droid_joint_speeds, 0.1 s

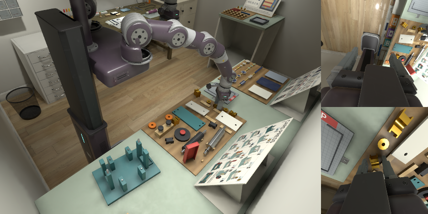R joints 27 100 -1 44 0 38 15, 506 -418 873, -1 0 -100, -68 -74 0, 43. L joints -33 31 4 100 0 45 33, 412 -42 1231, 0 0 -100, 0 -100 0, 94. Torso joints 954. Base. Camera -400 -765 1679, 53 49 -69, 71 -70 5

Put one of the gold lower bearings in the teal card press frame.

[-0.01, 0.00, -0.01, -0.01, 0.00, 0.01, 0.01, 0.97, 0.00, 0.00, 0.00, 0.00, 0.00, 0.00, 0.00, 0.00, 0.000, 0.000, 0.000, 0.00]
